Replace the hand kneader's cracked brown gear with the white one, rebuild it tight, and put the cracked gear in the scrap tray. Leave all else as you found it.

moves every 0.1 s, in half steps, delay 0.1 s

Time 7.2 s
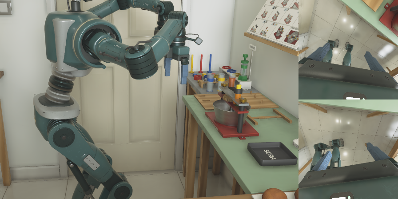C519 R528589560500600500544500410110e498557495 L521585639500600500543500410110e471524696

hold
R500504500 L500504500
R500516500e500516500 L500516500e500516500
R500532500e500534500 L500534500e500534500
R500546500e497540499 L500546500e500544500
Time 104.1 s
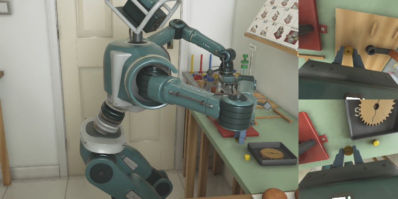C519 R587638535500600500516500401027e561584463 L595635643500600500493500600027e538558686

R503400508500466500500 L499398491500414500500e481442486
R504396509500460500500 L496396486500404500500e482442483
R504400514500460500500 L494404480500404500500e486446478
R508414531498458501500 L490422462501404502500e494448468
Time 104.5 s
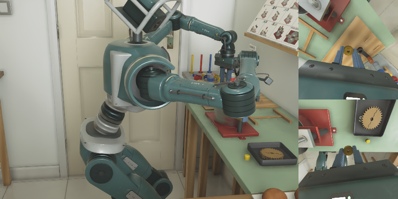C519 R588616536500600501541500409027e563575465 L594613640501600500436500577027e534547684

R514432551498456501500 L484444439499404503500e499450458
R522460571500458500500 L479468419498408501500e505452449
R526478585502460499500 L477484408500412500500
R524490582502466499500 L479492416500426500500
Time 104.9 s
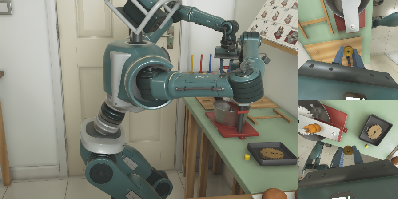C519 R591604549500600500567500426027e571568476 L591603626500600500402500518027e534536675

R518496565500472500500 L481496434500442500500
R510506538500484500500 L489504460498464501500
R505512518502494499500 L495512482498484501500
R504512507502498499500 L498510494500494500500
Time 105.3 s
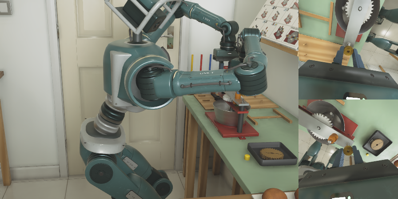C519 R594603561499600500579500439027e577567489 L587603614500600500402500481027e536530665

R501504502 L499504498
L499500498499500498500
L500500500
hold
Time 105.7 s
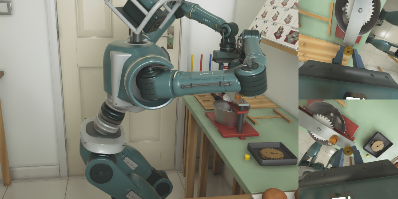C519 R595604561500600500579500439027e578568490 L587604613500600500402500479027e536530665

hold
R500504500 L503502501
R500508500500498500500 L503506501
R500512500 L502510499
R500510500 L500512500
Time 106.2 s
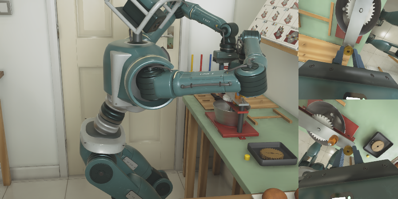C519 R595605561500600500580500440027e578568489 L588604613500600500402500479027e536530665

R500510500 L500510500
R500508500 L500508500
L500506500
R500502500
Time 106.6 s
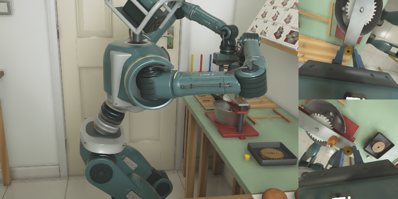C519 R594607561500600500580500440027e578569489 L588607613500600500402500479027e537531665

hold
hold
R500502500 L500502500
R500506500 L500506500
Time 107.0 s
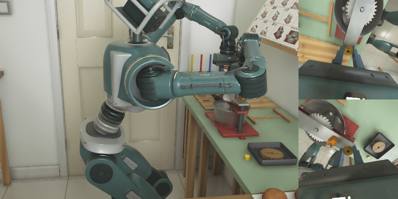C519 R594608561500600500580500440027e578569489 L588607613500600500402500479027e537531665

R500508500 L500508500
R500508500500508500500 L500508500500510500500
R500504500500550500500 L500504500500550500500
R500504500500594500500 L501502502500594500500
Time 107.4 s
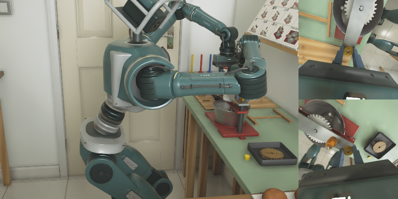C519 R595609561500600500576500435027e578570489 L588608613500600500401500487027e538531665

R498504501498616501500e497484499 L500502500500616500500
R498504501499618503500 L500502500500618500500
R498504501501620502500 L500502500500620500500
R498504501501620502500 L500502500500620500500e509526513
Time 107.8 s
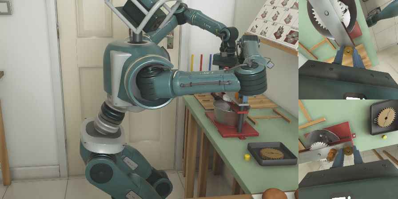C519 R595609561500600500501500400027e577567489 L588608613500600500425500566027e540538669

R498504501499620503500 L498504501500620500500
R498504501501620502500 L498504501500618500500
R499504503501620502500e496484498 L499504503500620500500
R499504503501618502500 L499504503500618500500
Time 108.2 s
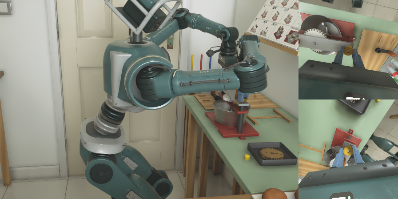C519 R595609561501600500422500437027e577565489 L588608613500600500504500600027e543544672

R499504503501620502500 L499504503500618500500
R499504503501620502500 L499504503500620500500e505522508
R499504503501618502500 L499504503500620500500
R499504503502620503500e494484499 L499504503500620500500
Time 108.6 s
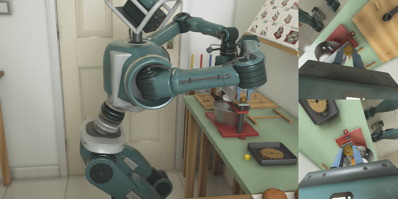C519 R595609561501600499402501522027e576562489 L588608613500600500581500559027e544549674

R499504503501620502500 L500504504500618500500
R499504503501618502500 L500504504500618500500
R499504503501618502500 L500504504500620500500e505518504
R499504503501620502500 L500504504500620500500
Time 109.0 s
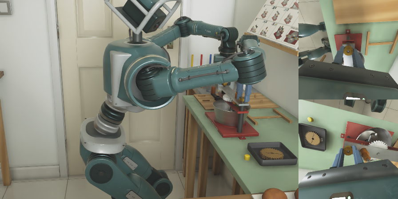C519 R595609561501600499455501590027e575559489 L588608612500600500597500474027e546554676

R499504503501620502500 L500504504500620500500
R499504503501618502500e493480500 L500504504500618500500e505516504
R499504503501620502500 L502504503500618500500
R499504503503618501500 L502504503500618500500
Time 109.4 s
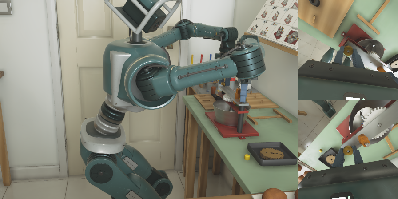C519 R595609561501600499543501590027e574555489 L587608613500600500540500408027e547558676

R499504503503618501500 L502504503500618500500
R499504503501612502500e491480501 L502504503500612500500e503514501
R499504503501584502500 L502504503500584500500
R499504503501550502510 L502504503500550500510
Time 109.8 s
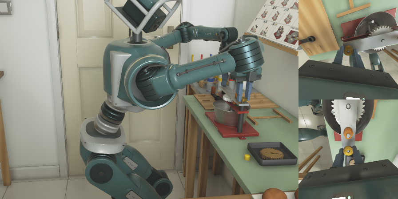C519 R595609561501600499596500529027e572551489 L587608613500600500458500409027e548562677

R499504503501522502500 L501504502500522500500
hold
hold
R499498498502492499500 L500500500500492500500
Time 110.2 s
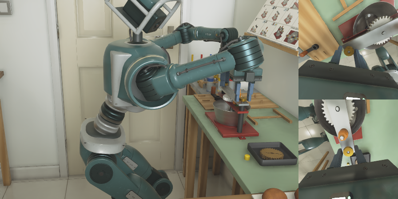C519 R595610561500600500599500514037e572550490 L588609613500600500445500417037e548563677

R499498498502450499500 L500498500500450500500
R499498498500406500500 L499498498500406500500
R500500500500384500500 L499498498500384500500e495478496
R502500499499382498500 L500500500500382500500
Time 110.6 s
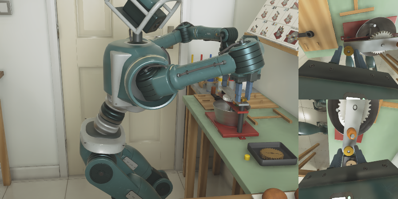C519 R594609561500600500582500557037e572552489 L587609613500600500489500401037e548562677

R502500499501380497500e505514497 L500500500500380500500
R500500500502380499500 L500500500500380500500
R500500500500380500500 L502500499500380500500
R500502500499382498500 L500500500500382500500e493480497
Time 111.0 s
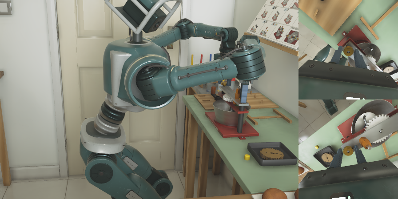C519 R594610561500600500506500600037e574556488 L588609613500600500571500429037e547557676

R500500500502380499500 L500500500500380500500
R499500498502382499500 L500500500500382500500
R502500499500382500500e503512501 L500500500500380500500e492478495
R500500500499380498500 L500500500500380500500
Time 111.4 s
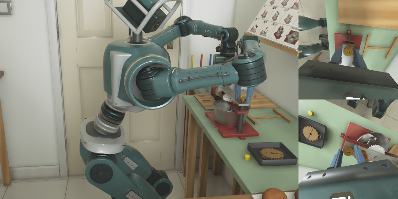C519 R594610561500600500426500567037e575560488 L588609613500600500599500511037e546553675

R498500501501380497500 L500498500500380500500
R500502500502380499500 L500500500500382500500e491474494
R502500499500382500500 L500500500500382500500
R500500500499380498500e503508501 L500500500500380500500
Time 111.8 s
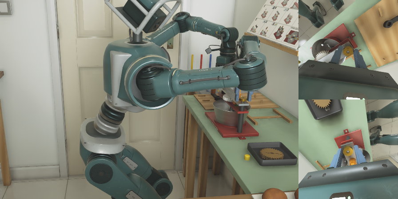C519 R594610561500600500401500484037e576563488 L588609613500600500554500584037e544548674

R498500501500380500500 L500500500500380500500
R500500500500380500500 L500500500502380499500
R502500499500382500500 L500500500500382500500e489470486
R500500500502382499500 L500500500500382500500
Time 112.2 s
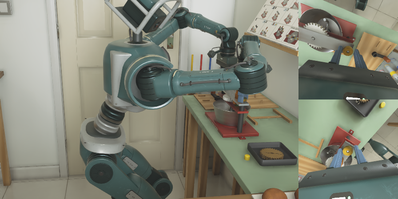C519 R594609561500600500451500413037e577566488 L588609613500600500467500594037e542543672

R500500500502382499500e502510499 L500498500500382500500
R500502500499380498500 L500500500500380500500
R500500500499380498500 L500500500500380500500
R500500500500386500500 L500500500500388500500
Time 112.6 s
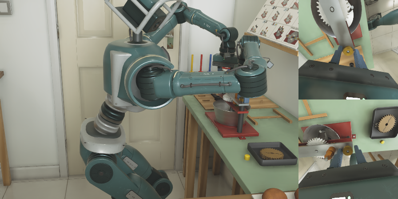C519 R594610561500600500537500407037e578568489 L588609613500600500406500533037e540536669

R500500500500416500500 L500498500500418500500
R500500500500454500463 L500500500500452500463
R500500500500478500500 L500500500500478500500
hold
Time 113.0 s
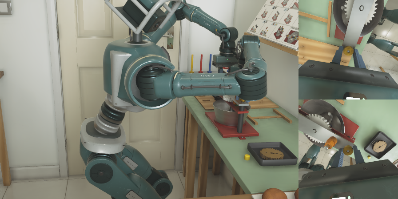C519 R594609561500600500579500439028e578571489 L588609613500600500402500480028e538532666

hold
hold
hold
R500502500500550500500e497490495 L500502500500550500500
R500502500500600500500 L500502500500600500500
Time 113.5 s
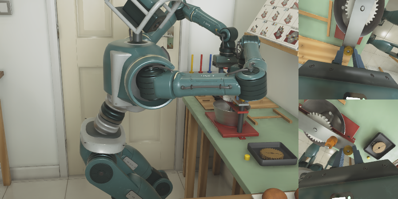C519 R594609561500600500577500436027e578571489 L588609613500600500401500485027e538532665

R502504499500618500500 L500502500500616500500
R502504499500620500500 L500502500500618500500e512528516
R502504499498620501500 L500502500500618500500
R502504499498618501500e496484498 L500502500500620500500
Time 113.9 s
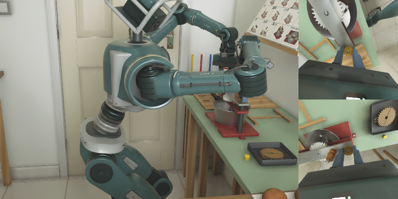C519 R594609561500600500500500400027e578568489 L588609613500600500425500566027e540538670

R501504497501618502500 L498502501500620500500
R501504497501620502500 L498504501500618500500
R501504497499622503500 L498504501500620500500e508524509
R501504497499620503500 L498504501500620500500
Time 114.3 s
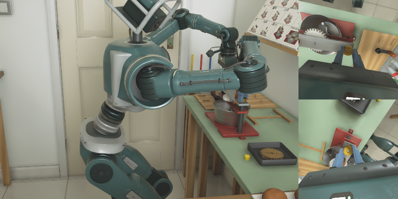C519 R594610562500600501422501437027e577565488 L588609613500600500504500600027e543544673

R501504497499620503500e494482499 L498504501500620500500
R501504497499620503500 L498504501500620500500
R501504497499620503500 L499504503500620500500
R498504497499618503500 L499504503500618500500e506518506
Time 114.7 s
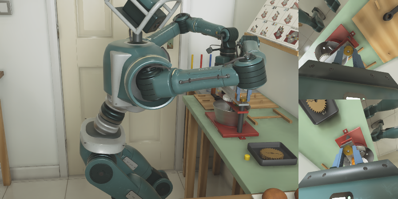C519 R595610561501600501402501521027e576562488 L588609612500600500581500559027e545550674

R498504497498620504500 L499504503500620500500
R498504497498620504500 L499504503500620500500
R499504498500618504500 L499504503500618500500
R497504499500618504500e493482500 L499504503500616500500e505516504
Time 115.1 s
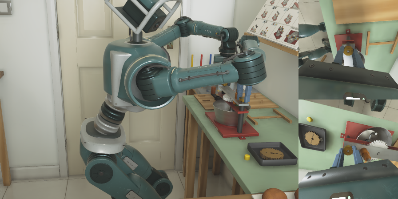C519 R595610561501600500456500590027e575559488 L588609612500600500596500473027e546554675

R497502499499618503500 L499504503500618500500
R497502499499620503500 L501504502500620500500
R497502499499620503500 L501504502500618500500
R497502499501618502500 L501504502500618500500e504516502
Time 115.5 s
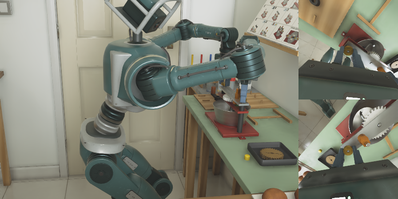C519 R595610561501600500543500590027e574555488 L587609613500600500540500408027e547558676

R498502501502618503500 L501504502500620500500
R498502501502614503500e492478503 L501504502500614500500
R498502501501584502500 L501504502500584500500
R498502501501548502510 L501504502498548501510
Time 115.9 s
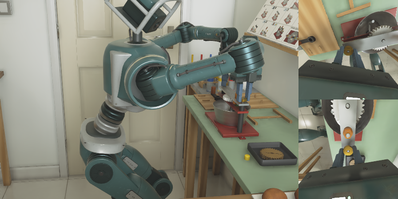C519 R595610561501600500596499528027e572551489 L587609613500600500458500409027e548562677

R498502501501522502500 L501504502498522501500
hold
hold
R500500500500490500500 L501500497500492500500
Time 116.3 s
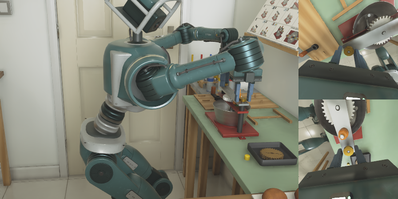C519 R594610561500600500599500513037e572550489 L588609613500600500445500417037e548563677

R500500500500450500500 L501498497502450499500
R500498500500406500500 L500498500502406499500e496482498
R500498500499386498500 L500498500500386500500
R500500500501380497500 L500500500500380500500
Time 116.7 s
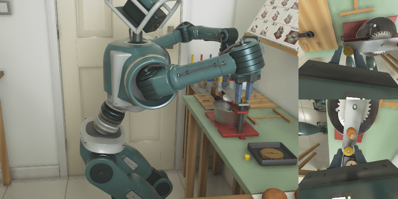C519 R594610561500600500582500557037e573552489 L588609613500600500488500401037e548561676

R500502500502380499500 L500500500500380500500e494482499
R502500499500382500500 L500500500500380500500
R500500500499382498500e504512500 L500500500500382500500
R500500500499380498500 L500500500500382500500
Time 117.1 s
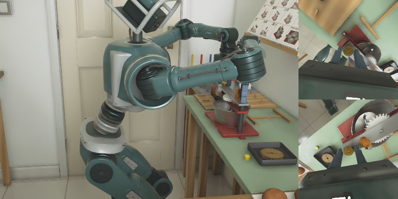C519 R594610561500600500507500600037e574557488 L588609613500600500571500429037e547558676

R500500500502380499500 L500500500500380500500e492478498
R500500500502382499500 L500500500500380500500
R500500500500380500500 L500498500500380500500
R500500500499382498500e504512502 L500500500500382500500e492478495
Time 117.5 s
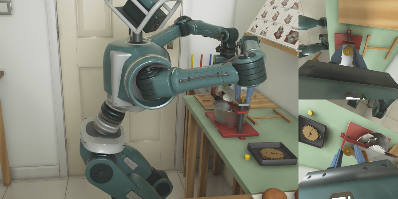C519 R594610561500600500426500567037e575560488 L588609613500600500599500512037e546553675

R500502500502382499500 L500500500500382500500
R500500500502380499500 L500500500502380499500
R502500499499380498500 L500500500502380499500
R500500500499382498500e503508501 L500500500500382500500e490472492
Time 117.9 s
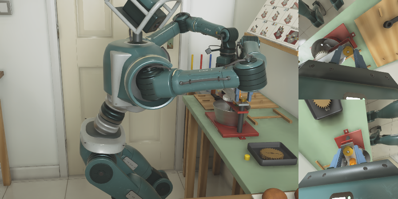C519 R595610561500600500401500484037e576564488 L588609613500600500553500585037e544549674

R500502500500382500500 L500500500500382500500
R500500500500380500500 L500498500500380500500
R500500500500380500500 L500500500500380500500
R500500500502380499500e503508501 L500500500500382500500e488470484
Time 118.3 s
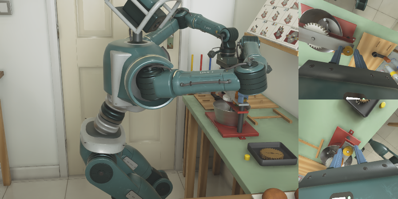C519 R594610561500600500451500413037e577566488 L588609613500600500467500594037e542543672

R500500500502382499500 L500500500500382500500
R499500498499380498500 L500498500500380500500
R500500500499380498500 L500500500500380500500
R500500500500386500500 L500500500500386500500
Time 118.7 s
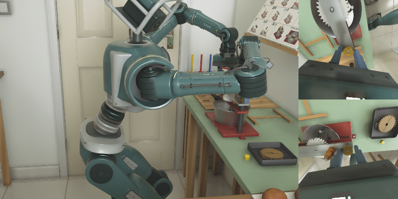C519 R594610561500600500537500407037e578569489 L588609613500600500406500533037e540537669

R500500500500416500500e501502502 L500500500500416500500
R500500500500452500463 L500500500500452500463
R500500500500478500500 L500500500500480500500
hold
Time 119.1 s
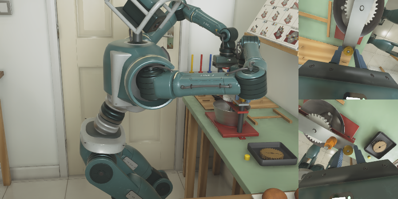C519 R594610561500600500579500439030e578570489 L588609613500600500402500480032e538533666

L500500500500500500500
hold
hold
R500502500500550500500 L500502500500550500500e504510507
R500502500500600500500 L500502500500600500500
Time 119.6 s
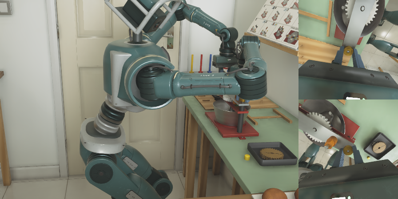C519 R594610561500600500580500440027e578570489 L588609613500600500402500480027e538533666

R502504499500618500500 L500502500500616500500
R502504499500620500500 L500502500500620500500
R502504499498618501500e497486499 L500502500500620500500
R502504499499620503500 L500502500500620500500
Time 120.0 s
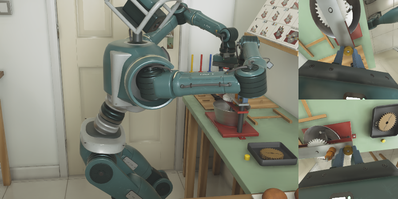C519 R594610561500600500523500403027e578569489 L588609613500600500412500547027e541539670

R502504499501620502500 L498502501500618500500e509524511
R501504497500620500500 L498504501500620500500
R501504497498620501500 L498504501500620500500
R501504497499622503500 L498504501500620500500
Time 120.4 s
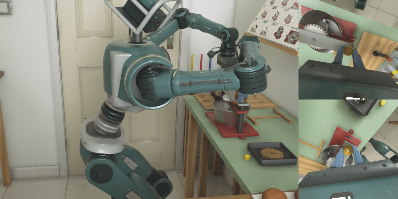C519 R594610562500600500430500428027e577566488 L588609613500600500493500600027e543544672

R501504497499620503500e495484496 L498504501500620500500e506522510
R500504496499618503500 L498504501500618500500
R500504496499618503500 L499504503500618500500
R498504497499620503500 L499504503500618500500
